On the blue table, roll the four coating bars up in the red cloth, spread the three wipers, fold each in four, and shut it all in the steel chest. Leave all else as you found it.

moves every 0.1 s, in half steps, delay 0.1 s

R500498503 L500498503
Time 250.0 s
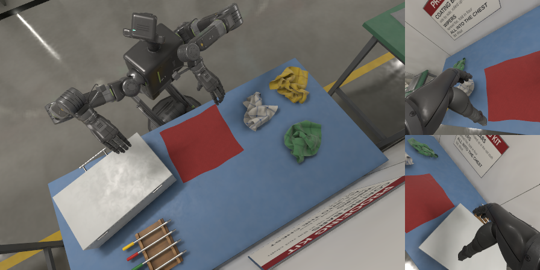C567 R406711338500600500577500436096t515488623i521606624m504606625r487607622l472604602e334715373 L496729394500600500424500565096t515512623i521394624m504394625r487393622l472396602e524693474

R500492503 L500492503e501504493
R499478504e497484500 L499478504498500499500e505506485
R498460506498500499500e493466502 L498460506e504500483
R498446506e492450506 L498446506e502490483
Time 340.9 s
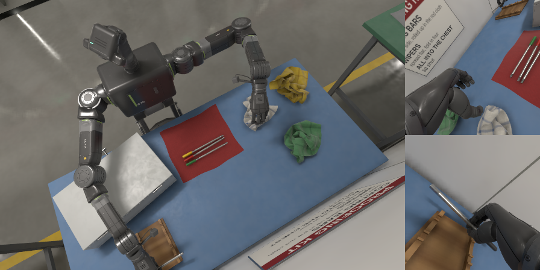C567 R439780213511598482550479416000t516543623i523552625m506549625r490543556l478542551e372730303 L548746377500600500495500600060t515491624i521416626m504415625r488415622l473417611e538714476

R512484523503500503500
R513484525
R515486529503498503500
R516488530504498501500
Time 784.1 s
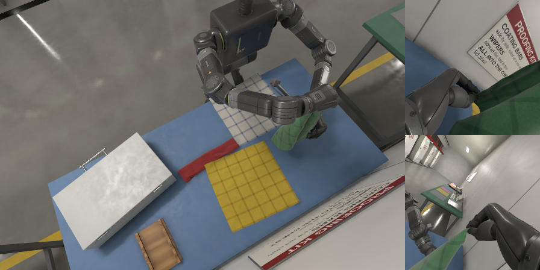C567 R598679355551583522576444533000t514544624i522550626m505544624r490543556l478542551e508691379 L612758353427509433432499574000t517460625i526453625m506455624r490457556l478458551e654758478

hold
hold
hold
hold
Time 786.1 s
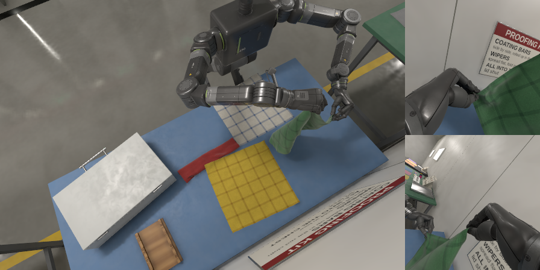C567 R594684351563578493577437493000t515544624i522551626m505544624r490543556l478542551e478695378 L639741369451550428435534568000t516459624i526453625m506455624r490457556l478458551e672723495

R493508496500524497500 L527458521504494474500e505450515
R493504496500524497500 L526456519504496474500e504452517
R493506496500524497500 L526454519504496474500e503454518
R491506498500524497500 L521454518502496476500e501458517
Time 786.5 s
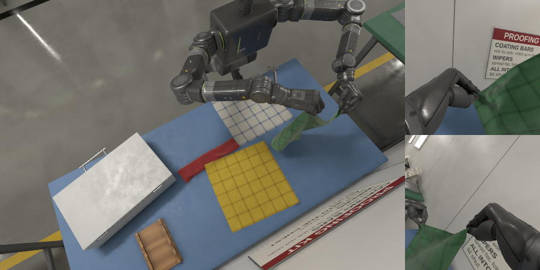C567 R593686350562576482574436479000t515544624i522551626m505544624r490543556l478542551e473691381 L646733373463559428439543567000t516459624i526453625m506455624r490457556l478458551e673713498

R491506498500524497500 L521452518502494473500e500456516
R491506498501524496500 L518452519502494473500
R491506498500522494500 L517450517504496474500
R493506496500522497500e496492505 L515452516504496474500
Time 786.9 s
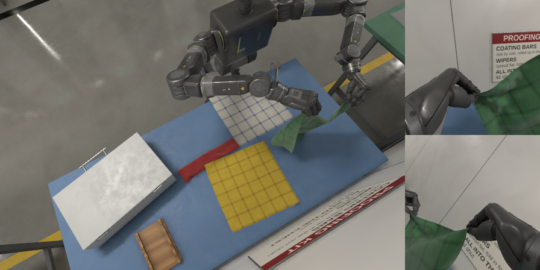C567 R591688349560575472568434468000t515544624i522551626m505544624r490543556l478542551e470687383 L650724376477566428446553565000t516459624i526453625m506455624r490457556l478458551e673705502

R493506496500524497500e502496501 L514450515504496474500
R494504498501524496500e504502498 L514448515504496474500
R494506498500524494500 L511444515502496476500
R494506498498524496500 L509446513502494476500
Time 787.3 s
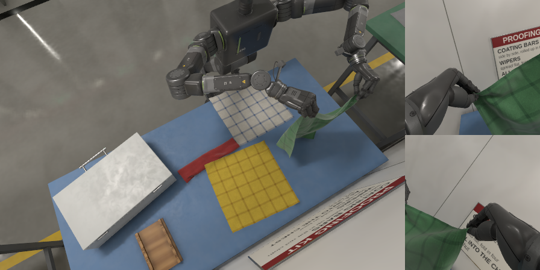C567 R590689347557573462560432457000t515544624i522551626m505544624r490543556l478542551e471687382 L654714379492570429454560565000t516459624i526453625m506455624r490457556l478458551e672698504

R493506496500524497500 L506444511502494473500
R493506496500524497500 L504442511502496473500
R494506498500524497500 L502442510504496474500e490464502
R494506498500524494500 L501442508502496476500e489462501
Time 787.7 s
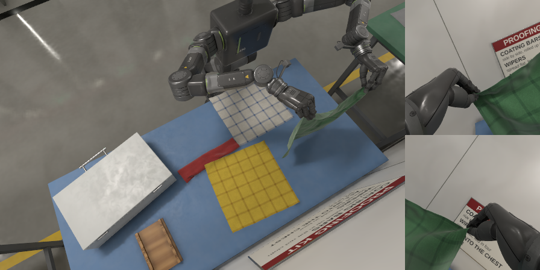C567 R589691346551572453550431448000t515544624i522551626m505544624r490543556l478542551e473688381 L656703381507572431464567565000t516459624i526453625m506456624r490457556l478458551e670692505

R494506498500524494500 L499440507501496474500e489464498
R493506496500522497500 L499446507502496476500
L498462506503496484500
R497502500500506500500 L499484504
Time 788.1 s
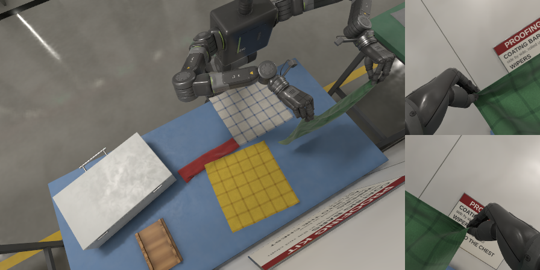C567 R588692345546571446540429442000t515544624i522552626m505544624r490543556l478542551e477688381 L657693382520571432472570565000t516459624i526453625m506456624r490457556l478458551e668685505

hold
L499498502498500499500
hold
hold
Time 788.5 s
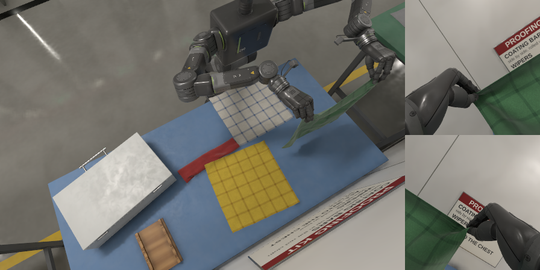C567 R588693345546571446540429442000t515544624i522552626m505544624r490543556l478542551e477688380 L657693382521571432473571565000t516459624i526453625m506456624r490457556l478458551e668685505

hold
hold
hold
hold
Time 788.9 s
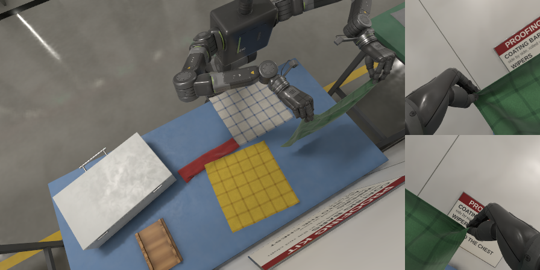C567 R588693345546570446540429442000t515544624i522552626m505544624r490543556l478542551e477688380 L657693382521570432473571565000t516459624i526453625m506456624r490457556l478458551e668686505

hold
hold
hold
hold
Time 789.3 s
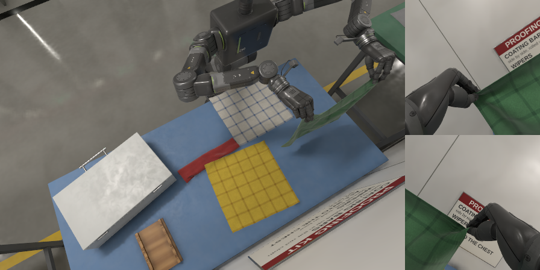C567 R588693345546570446540429442000t515544624i522552626m505544624r490543556l478542551e477688380 L657693382521570432473571565000t516459624i526453625m506456624r490457556l478458551e668686505

hold
hold
hold
hold
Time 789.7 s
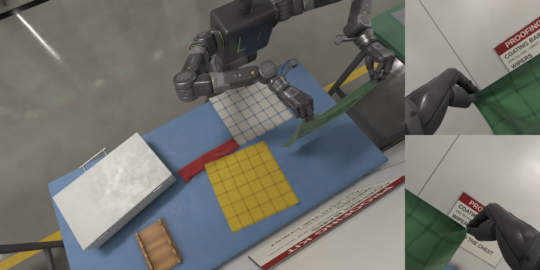C567 R588693345546570446540429442000t515544624i522552626m505544624r490543556l478542551e477688380 L657693382521570432473571565000t516459624i526453625m506456624r490457556l478458551e668686505

hold
hold
hold
hold
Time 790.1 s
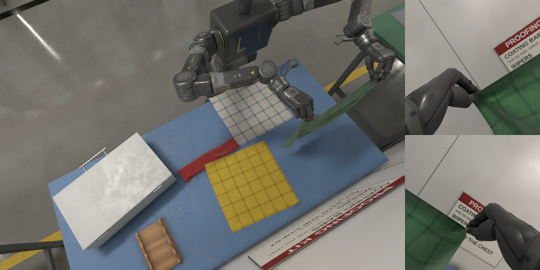C567 R588693345546570446540429442000t515544624i522552626m505544624r490543556l478542551e477688380 L657693382521570432473571565000t516459624i526453625m506456624r490457556l478458551e668686505

hold
R512500474498500499500 L514500472498500499500
R529504445495500496500e526512491 L528504443496500499500
R540508426495500496500e536516489 L537508426494500498500
R538508425494500495500e542518488 L538508425493500496500
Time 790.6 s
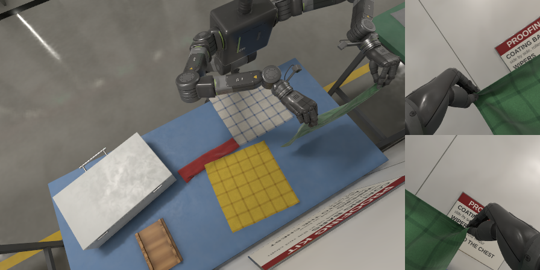C567 R593694336547569444539427443000t515544624i521551626m505544624r490543556l478542551e482690379 L662694373521569431473572564000t516459624i526453625m506456624r490457556l478458551e667686497

R537506429494500495500e540518490 L537506429493500496500
R536504434493500496500e545518491 L535504432493500496500
R536504434493500496500e551514493 L533502434493500496500
R535504432494500495500 L535504432493500496500
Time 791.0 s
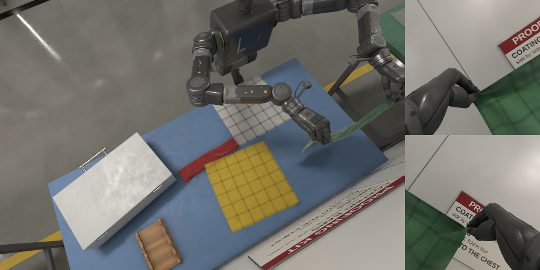C567 R601695321549565442537424446000t515544624i521551626m505544624r490543556l478542551e491693377 L670695358523565428475576560000t516459624i526453625m506456624r490457556l478458551e665688485

R533506434494500495500 L533506434491500498500e483520437
R532506438494500495500 L532506438491500498500e480516440
R527506447494500495500 L527506447493500496500e480520446
R524506454495500496500 L524506454e480524446
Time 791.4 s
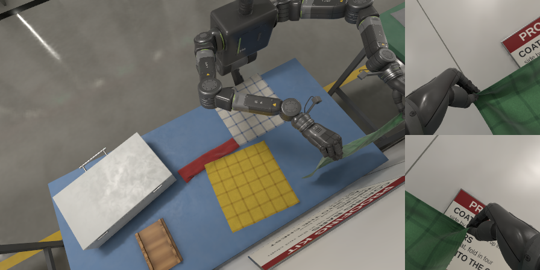C567 R609697307551562440535421449000t515544624i521551626m505544624r490543556l478542551e501697377 L677697344524561425476579557000t516459624i526453625m506456624r490457556l478458551e661692473

R520506462494500498500 L520508462496500499500e481522452
R520506464 L520506464494500498500
R517508465497502497500 L519508466
R517510465497502497500 L517508465497498497500
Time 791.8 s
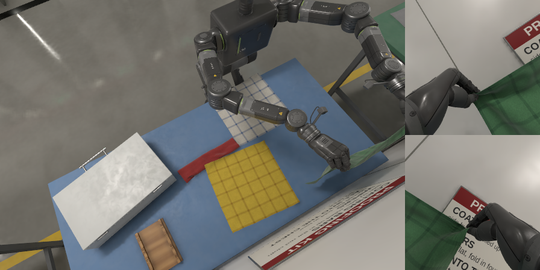C567 R613699299551559438534420451000t515544624i521551626m505544624r490543556l478542551e510699377 L682699336524559423477580555000t516459624i526453625m506456624r490457556l478458551e658696465

R517508465495500496500 L517506465496498499500
R516508466495500496500 L517508465494500498500
R516508469495500496500 L516508469
R515508473 L512508474497500497500
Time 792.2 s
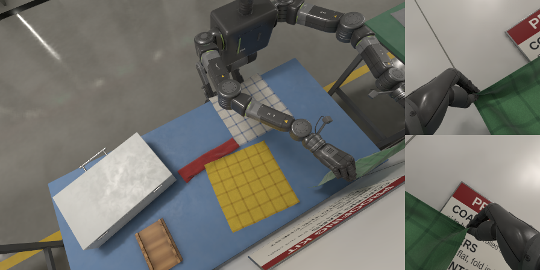C567 R617701291552557437532418453000t515544624i521551626m505544624r490543556l478542551e521703380 L686701328525557422478582553000t516459624i526453624m506456624r490457556l478458551e651700455

R510510479 L510508479
R505508488 L506510487
R502510494 L504510493
R500512497 L500510497
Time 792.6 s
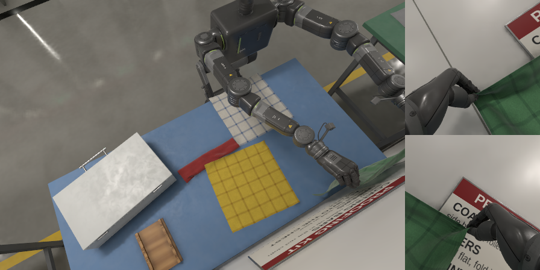C567 R620704287553556436532417454000t515544624i521551626m505544624r490543556l478542551e530705383 L688704324525556421478582552000t516459624i526453624m506456624r490457556l478458551e645702448

R498514499 L498512499
R499514502 L499514502
R497516503 L497516503
R495516506 L495518506
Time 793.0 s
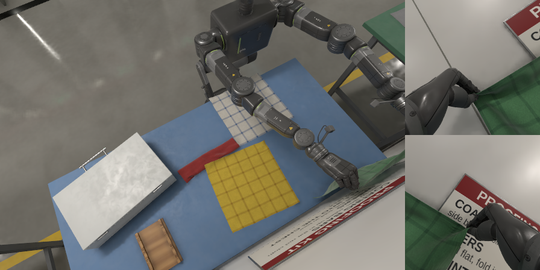C567 R620707286553556436532417454000t515544624i521551626m505544624r490543556l478542551e532707384 L688707323525556421478583552000t516459624i526453624m506456624r490457556l478458551e644705447

R494520510502500501500 L494520510502500501500
R488520514 L491522516
R486520522504500501500 L487520521504500501500
R483522525506500502500 L485522527506500502500
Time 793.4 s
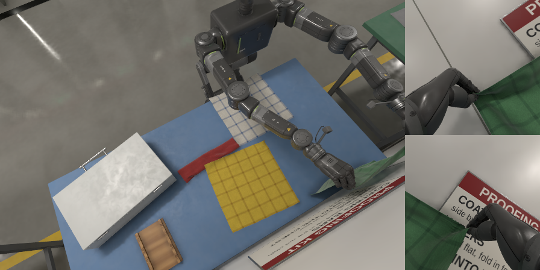C567 R619712289552558437533418452000t515544624i521551626m505544624r490543556l478542551e525711381 L687712326525558422477581554000t516459624i526453624m506456624r490457556l478458551e649709452

R482524530505500504500e455502482 L481522531506500502500
R480526533505500504500e453504484 L481526534506500502500
R480526536507500504500 L481526534506500502500
R481526534507500504500 L480526533506500502500
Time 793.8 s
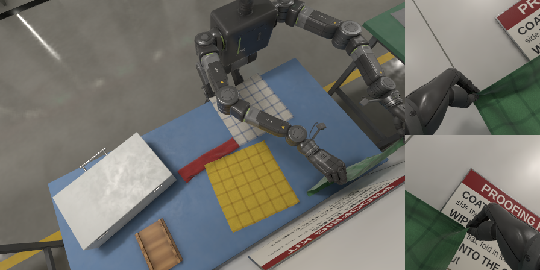C567 R615717295550561439535421449000t515544624i521551626m505544624r490543556l478542551e514712377 L684717332524561425476579557000t516459624i526453625m506456624r490457556l478458551e657711460

R481526534506500505500 L480526533506500502500e522500530
R483526532505498504500 L480526533506502502500e521498528
R480528533506498502500 L481526534506502502500e519502527
R480530533507500504500 L481528534507500504500e516506527
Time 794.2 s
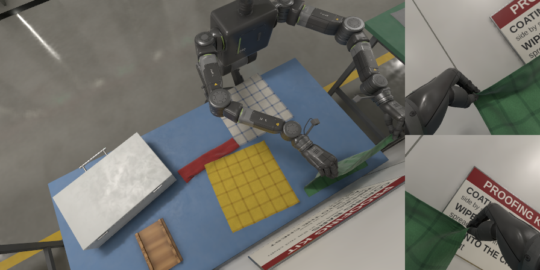C567 R612723301549565442537424446000t515544624i521551626m505544624r490543556l478542551e507714375 L680723338523565427475576560000t516459624i526453625m506456624r490457556l478458551e662712467

R481530534506500505500 L481528534507500504500
R480530536506500505500 L478532534509500502500
R478534534506500505500 L480536536509500502500
R480534536507500504500 L479534537507500504500
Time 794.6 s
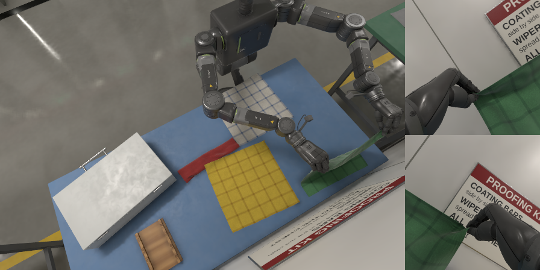C567 R608730308547569445539428443000t515544624i521551626m505544624r490543556l478542551e500716375 L676731345522569431473572564000t516459624i526453625m506456624r490457556l478458551e665714473

R480536538507500504500 L479534537507500504500
R479534537507500504500 L480534536506500502500
R479536537506500505500e477506499 L480536536507500501500
R480534536506500505500 L479534537509502502500
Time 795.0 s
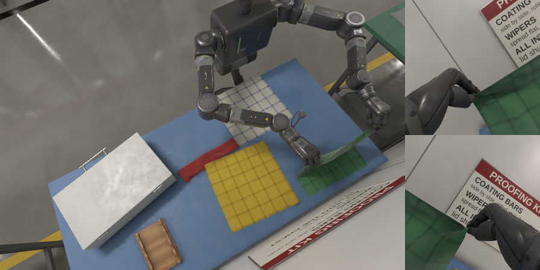C567 R604738316545573448541432440000t515544624i521551626m505544624r490543556l478542551e495718374 L672738353520573434472569567000t516459624i526453625m506456624r490457556l478458551e668717479

R480534536506500505500 L479536537507502504500
R479536537507500504500 L479534537507500504500e507502519
R479536537507500504500 L478534534507500504500
R480534536506500505500 L480532536509500502500
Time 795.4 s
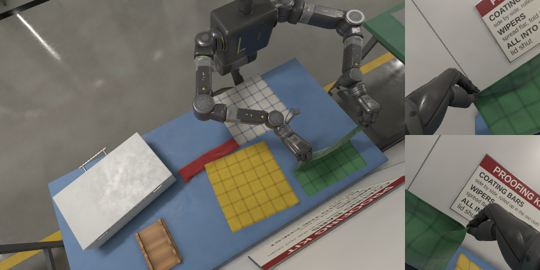C567 R600746323543576451543436437000t515544624i521551626m505544624r490543556l478542551e490721375 L668746360518576438470564571000t516459624i526453625m506455624r490457556l478458551e669718484

R480534536506500505500 L480536536509500502500
R480534536506500505500 L480536536507500504500
R480536536507500504500e486506501 L480536536506500502500
R481534534506500502500 L480534536506500502500
